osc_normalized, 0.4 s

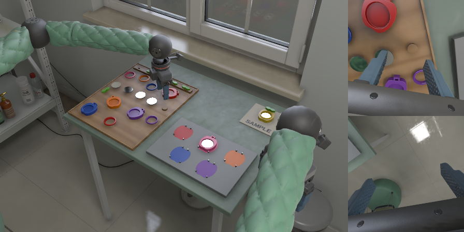R 774 -525 270, 0 0 -100, 0 -100 0, 110. L 875 157 88, 0 0 -100, -22 -98 0, 61. Camera 274 -820 995, 41 62 -67, 82 -57 -2

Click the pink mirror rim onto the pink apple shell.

[0.000, -0.001, 0.000, 0.000, 0.000, 0.000, -1.00, -0.002, 0.585, 0.002, -0.003, 0.000, -0.353, -0.11]
